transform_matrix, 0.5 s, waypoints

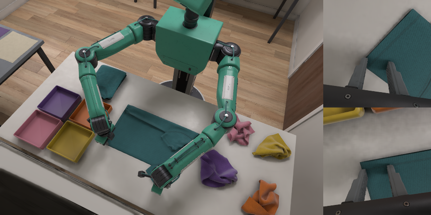R 708 -176 20, 0 -1 -100, -100 0 0, 36. L 800 178 21, 0 -1 -100, -100 -2 0, 34. Base. Camera 950 211 1049, -47 -18 -86, -41 91 4
right matrix: 0.003 -1.000 0.000 0.708 -1.000 -0.003 -0.005 -0.176 0.005 0.000 -1.000 0.020; gripper: 0.036
left matrix: 0.017 -1.000 0.004 0.800 -1.000 -0.017 -0.006 0.178 0.006 -0.004 -1.000 0.021; gripper: 0.034
base: 0.000 0.000 0.000

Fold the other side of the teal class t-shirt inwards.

right matrix: 0.003 -1.000 0.000 0.708 -1.000 -0.003 -0.005 -0.177 0.005 0.000 -1.000 0.013; gripper: 0.033
left matrix: 0.017 -1.000 0.004 0.800 -1.000 -0.017 -0.006 0.178 0.006 -0.004 -1.000 0.013
